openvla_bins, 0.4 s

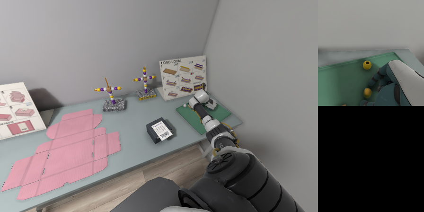R 393 -3 889, 4 33 94, 99 13 -9, 20, tips 15 22 125, 15 71 126, 6 44 74, -10 40 66, -21 39 59. Base. Head -35 41. Camera 628, 4 -71 -70

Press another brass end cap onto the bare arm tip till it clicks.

128 127 129 128 128 128 25 128 134 128 128 122 128 128 128 128 128 128 128 128 128 128 128 128 128 128 128
